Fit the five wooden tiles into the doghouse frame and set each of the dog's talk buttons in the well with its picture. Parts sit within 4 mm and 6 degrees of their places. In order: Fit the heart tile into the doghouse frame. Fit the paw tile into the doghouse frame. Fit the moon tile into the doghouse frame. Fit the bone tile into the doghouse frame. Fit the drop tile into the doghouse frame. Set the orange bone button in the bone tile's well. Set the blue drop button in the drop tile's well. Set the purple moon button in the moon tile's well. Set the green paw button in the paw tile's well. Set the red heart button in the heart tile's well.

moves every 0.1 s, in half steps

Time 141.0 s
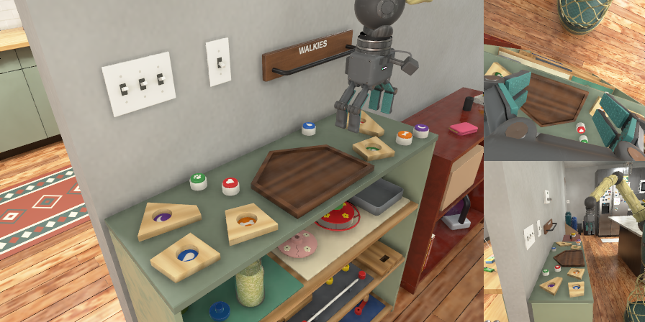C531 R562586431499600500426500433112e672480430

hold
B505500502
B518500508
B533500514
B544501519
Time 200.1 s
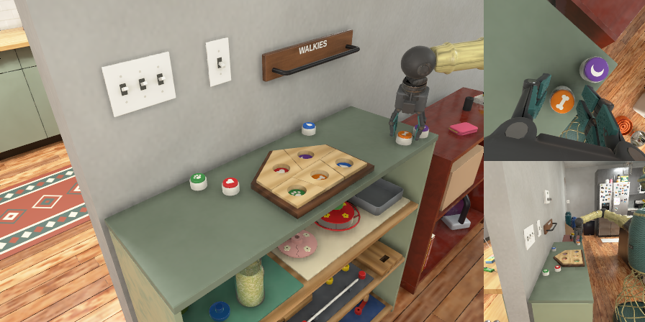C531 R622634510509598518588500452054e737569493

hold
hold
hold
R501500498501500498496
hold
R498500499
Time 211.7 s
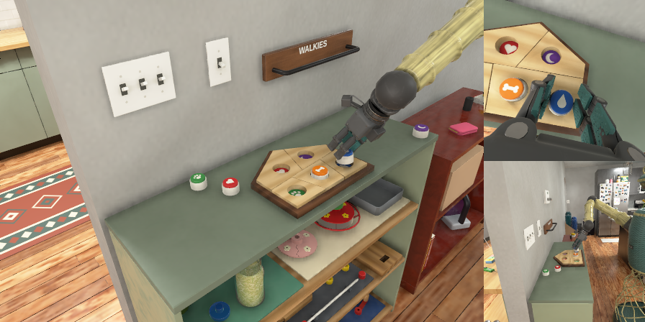C531 R564625473467584543581501559044e680530500

R497510500
R499508502502502501500
R500506500505502504500
R501506496509500505500
R502506494512500508500
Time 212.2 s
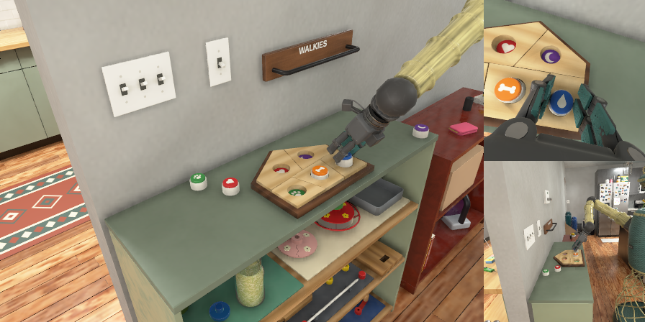C531 R564628473466582547581501559044e679532501

R502506494513500509500
R504506495510500506500
R504506495506500505500
hold
hold
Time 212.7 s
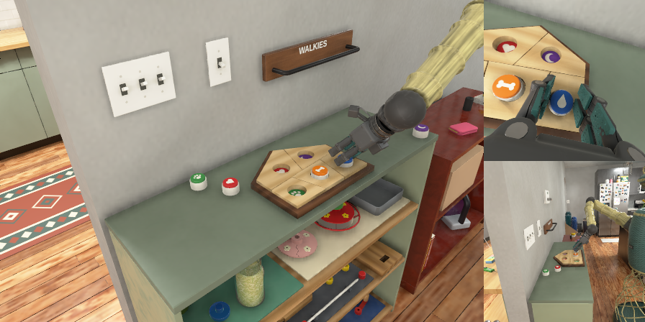C531 R565630472461576553581501559044e677533501

hold
R498498499500500500514
hold
hold
hold
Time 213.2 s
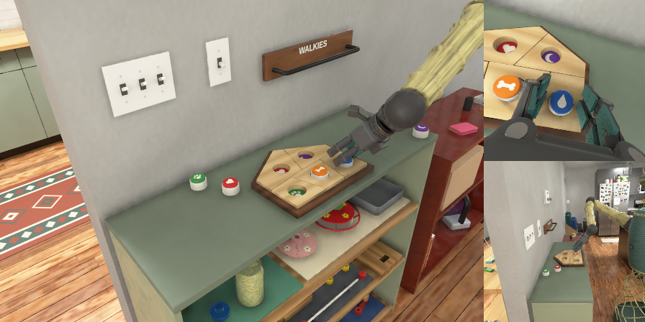C531 R565629472461576553581501559058e677533501

R500498500
R500482500
R503460503500502500500e522486490
R522444511497512497500e542480486
R546440527492526493500e557480484
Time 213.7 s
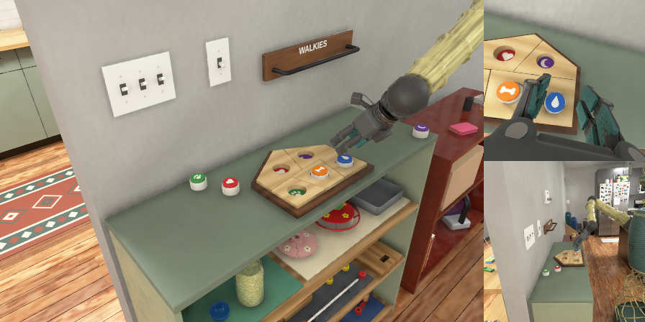C531 R568620474465577554585501553058e682530499

R571460544488542492500e564494487
R589488557485554492500e569514494
R597504562481558494500e575530497
R597508562481558494500e579536498
R599508560481560497500e581544496
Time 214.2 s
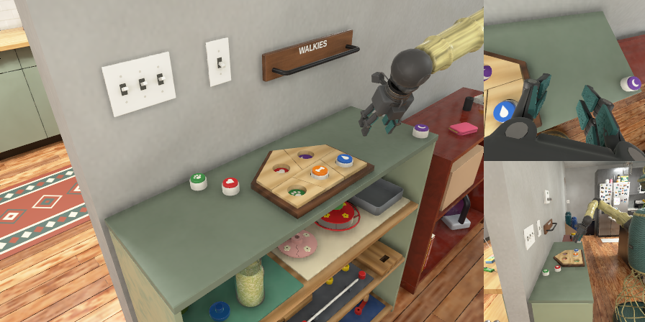C531 R593618490496587549600502506058e703535497

R599508560483560498500e585554495
R597508559482560500500e589562493
R597510559482560503500e590572489
R597508559483558504500e591580484
R597508559483558507500e588590479
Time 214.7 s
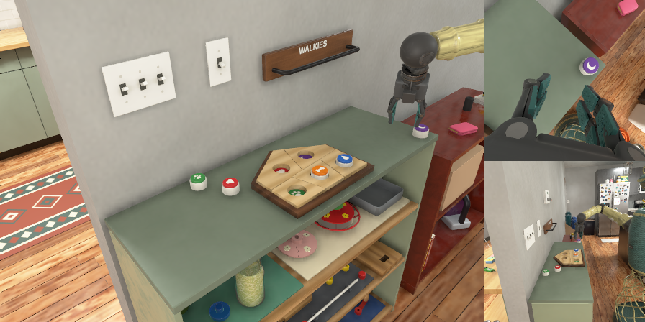C531 R617620504514594532590501457058e728554494

R590508555485554508500e581590475
R580510549488550508500e567586476
R563508540492540506500e550576480
R549510530495532503500
R529516518496520502500
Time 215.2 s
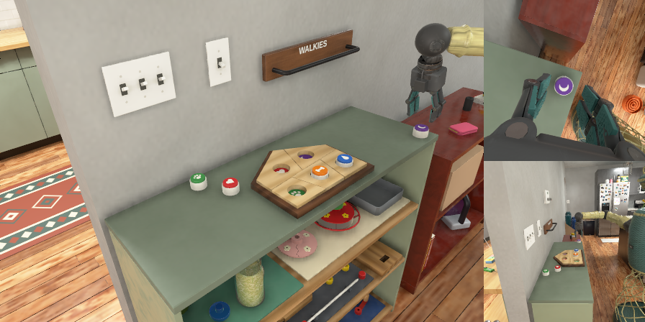C531 R637623517516598513564500423058e746576488

R512516508
R501510501501502499500
hold
hold
hold
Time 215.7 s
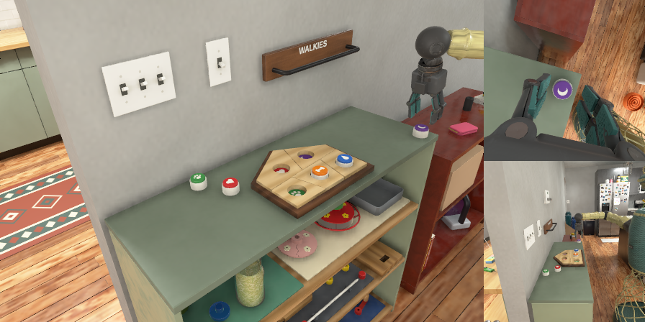C531 R638625518516598513562500422058e747578488

R508518507
R515538513
R513544509499500502500
R503538503
R498522499
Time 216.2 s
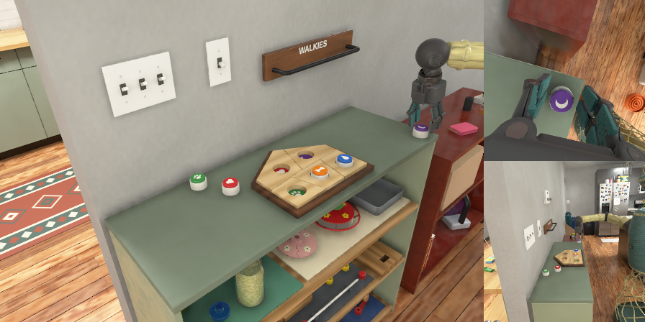C531 R641633520516598512562500422058e749583487

R497508497
hold
hold
R500500500500500500482
hold
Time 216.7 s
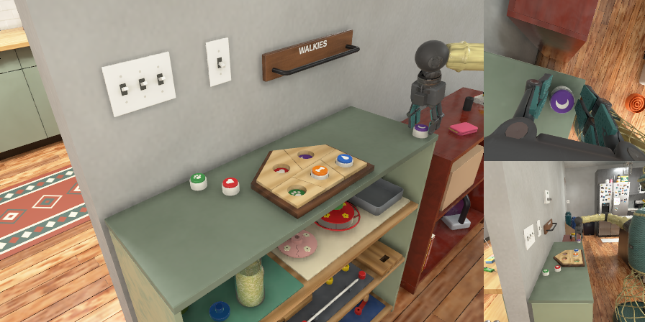C531 R640635520516598513562500422054e749583487

hold
R500498497
hold
hold
hold
R498478499
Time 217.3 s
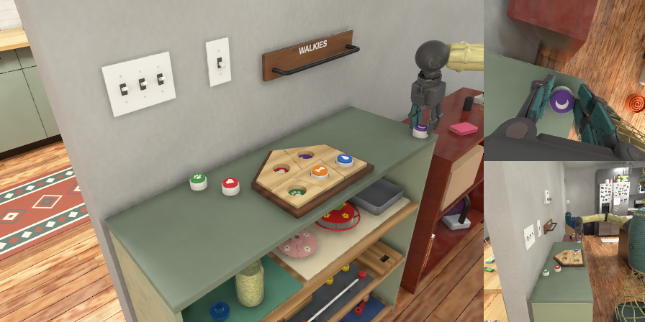C531 R641635520516598513562500422044e749583487

R494454498
R474434490
R449428482499500502500
R419450471
R397478463497500503500
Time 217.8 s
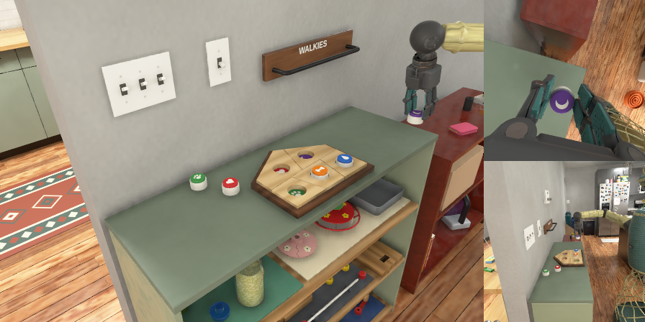C531 R630620517515598512562500422044e740567491

R386492460496500504500
R384496459e400416529
R386498460496500507500
R389500463
R387498462496498507500
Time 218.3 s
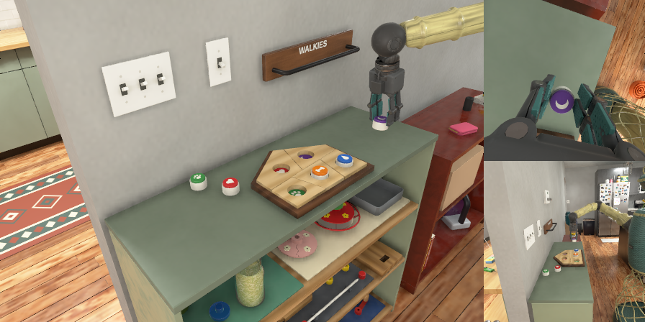C531 R599619506512599509562500422044e710542498

R384498459e392456514
R386498461498500506500e390466513
R387500462496500507500e391468505
R387500462495500506500e392472501
R387498462496500505500e391482500
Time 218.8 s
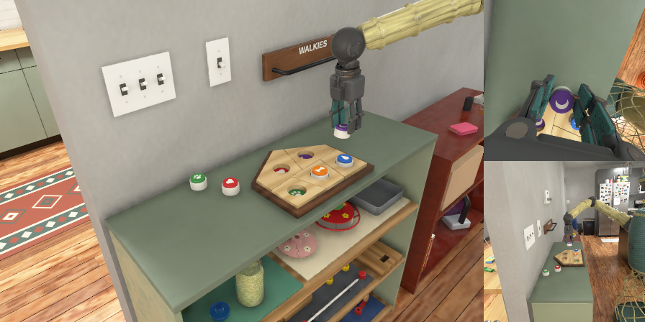C531 R571619496509599507563500422044e679531500

R393498464498500506500e399486496
R403504468498500506500e412492494
R426514475e429502496
R448522483499500504500
R473526492
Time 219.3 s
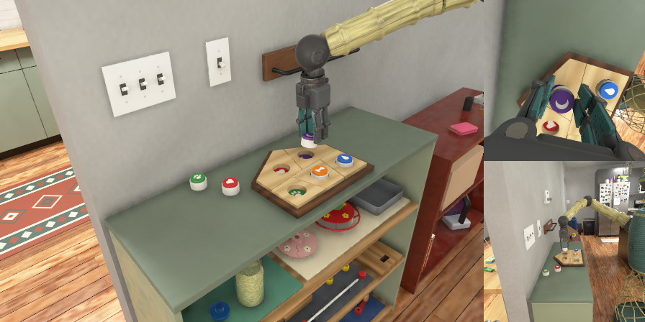C531 R544621487506600504563500422044e656529499

R493522499
R502514501
hold
hold
hold
